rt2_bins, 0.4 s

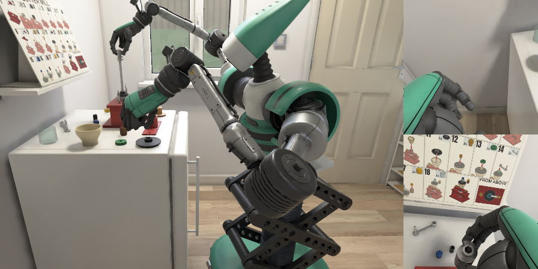R 557 -415 1149, 24 32 -92, 83 -55 2, 22, tips 15 28 124, 23 66 125, 7 65 125, -10 43 56, -22 42 51. L 519 98 991, 7 -42 -91, -99 -13 -1, 18, tips 15 -23 124, 15 -70 126, 7 -43 74, -10 -40 66, -22 -39 60. Base. Camera 539 794 1219, -25 -90 -35, -96 27 2

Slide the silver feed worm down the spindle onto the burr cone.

0 128 127 82 129 129 131 236 128 128 128 128 128 128 128 128 128 128 128 128 128 128 128 128 128 128 128 128 128 205 128 128 128 128 128 128 128 128 128 128 128 128 128 128 128 128 128 128
